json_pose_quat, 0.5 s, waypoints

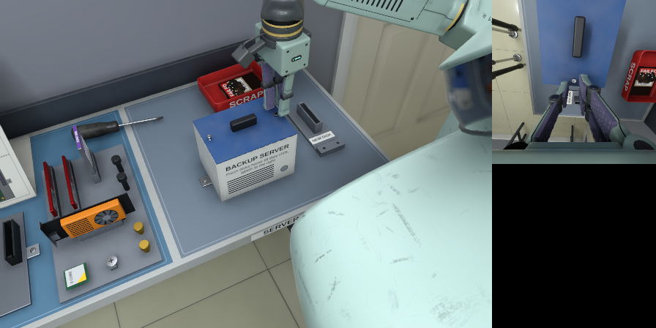R 575 -15 144, 0 0 -100, 100 8 0, 17. Camera 104 249 611, 60 -24 -77, -42 -91 -4
{"arm": {"position": [0.575, -0.015, 0.144], "rotation": [0.001, 0.678, 0.735, 0.002], "gripper": 0.017}}

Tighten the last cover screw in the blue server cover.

{"arm": {"position": [0.582, 0.005, 0.167], "rotation": [-0.002, 0.178, 0.984, 0.000]}}
